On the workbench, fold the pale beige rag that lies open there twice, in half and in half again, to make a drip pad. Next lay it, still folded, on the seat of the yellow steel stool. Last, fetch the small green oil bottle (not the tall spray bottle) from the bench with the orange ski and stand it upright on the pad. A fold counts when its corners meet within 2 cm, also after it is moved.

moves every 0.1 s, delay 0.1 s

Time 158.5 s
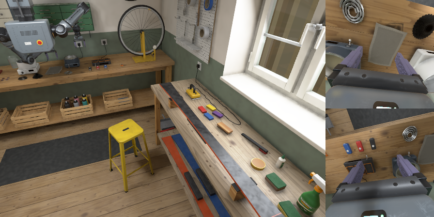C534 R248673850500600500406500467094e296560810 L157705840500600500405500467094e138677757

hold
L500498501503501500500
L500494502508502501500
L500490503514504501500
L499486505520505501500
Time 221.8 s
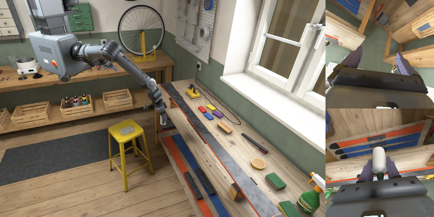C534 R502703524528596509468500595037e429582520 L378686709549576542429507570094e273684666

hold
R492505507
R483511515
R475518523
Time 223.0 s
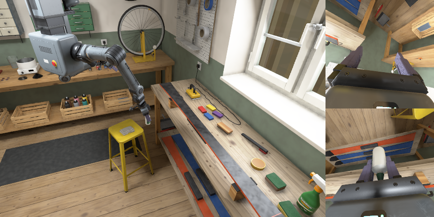C534 R468727555528596509468500595037e434590523 L378686709549576542429507570094e273684666

R465524531
R465524531
R465525531
R465525532
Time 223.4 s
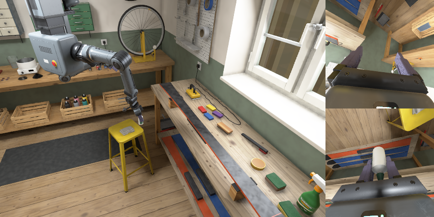C534 R453739569528596509468500595037e441602530 L378686709549576542429507570094e273684666

R465524532
R465524531
R465524531
R466524531
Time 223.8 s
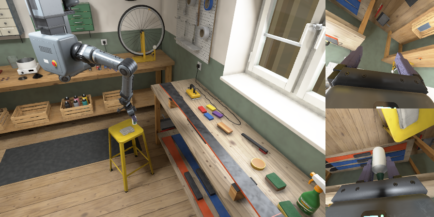C534 R437750583528596509468500595037e446618542 L378686709549576542429507570094e273684666

R466525531e505538534
R467527530
R471529528
R474532522
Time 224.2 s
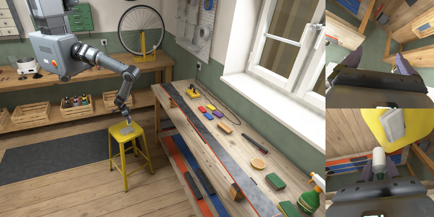C534 R423762596528596509468500595037e446635557 L378686709549576542429507570094e273684666

R477533519
R480535517e487534528
R483536516e485532527
R485533514e484529521
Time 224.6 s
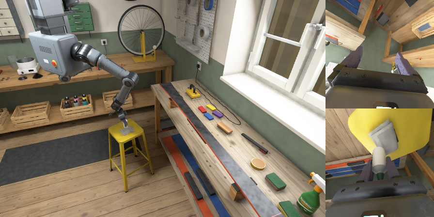C534 R414778604528596509468500595037e441651569 L378686709549576542429507570094e273684666

R488530510e484525517
R493524506
R497519503
R499516501
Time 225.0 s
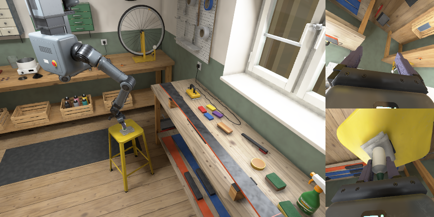C534 R410789607528596509468500595037e434660575 L378686709549576542429507570094e273684666

R499514499
R500508500
hold
hold
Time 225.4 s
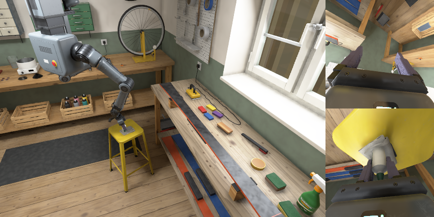C534 R410793607528596509468500595037e432662576 L378686709549576542429507570094e273684666

hold
R500502500500500500523
hold
hold
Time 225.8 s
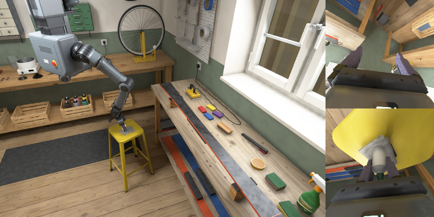C534 R410793607528596509468500595037e432662576 L378686709549576542429507570094e273684666

hold
hold
hold
hold
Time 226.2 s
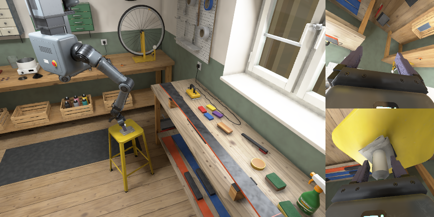C534 R410793607528596509468500595060e432663576 L378686709549576542429507570094e273684666

hold
R498494499
R496485498
R494477497e511487495
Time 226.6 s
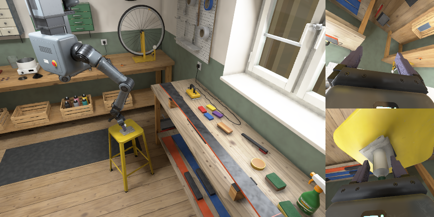C534 R409790607528596509468500595060e433661575 L378686709549576542429507570094e273684666

R493471497e513484494
R493468498e512483490
R494467498e512483488
R495465499e512481488
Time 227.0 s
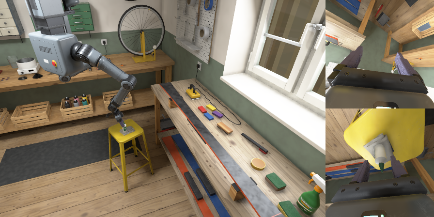C534 R406776606528596509468500595060e439653571 L378686709549576542429507570094e273684666

R497461499e512479486
R499464500e511480487
R501472500
R500482500
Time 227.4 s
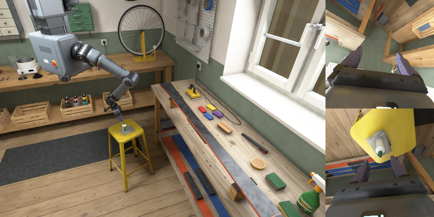C534 R405761606528596509468500595060e444645565 L378686709549576542429507570094e273684666

R500492500
hold
hold
hold
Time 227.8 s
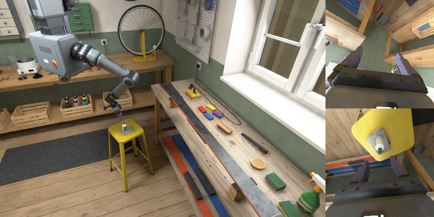C534 R405759606528596509468500595060e444644564 L378686709549576542429507570094e273684666

hold
hold
hold
hold
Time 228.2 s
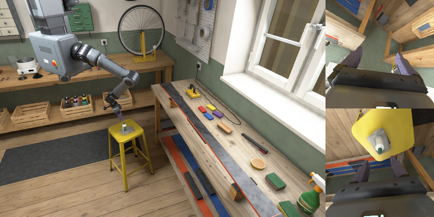C534 R405759606528596509468500595060e444644564 L378686709549576542429507570094e273684666

hold
hold
hold
hold
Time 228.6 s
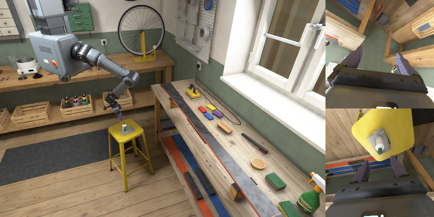C534 R405759606528596509468500595060e444644564 L378686709549576542429507570094e273684666

hold
hold
hold
hold
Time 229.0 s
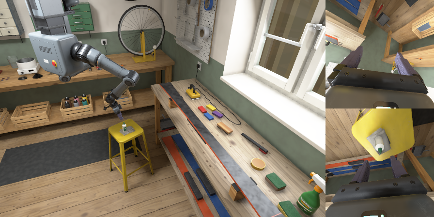C534 R405759606528596509468500595060e444644564 L378686709549576542429507570094e273684666

hold
hold
hold
hold
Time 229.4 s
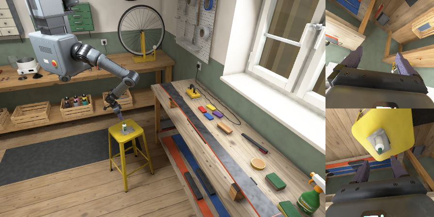C534 R405759606528596509468500595060e444644564 L378686709549576542429507570094e273684666

hold
hold
hold
hold
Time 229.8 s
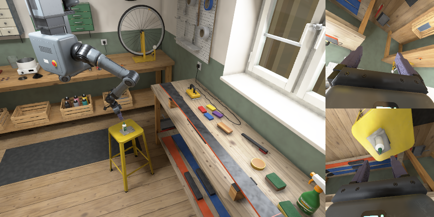C534 R405759606528596509468500595060e444644564 L378686709549576542429507570094e273684666

done
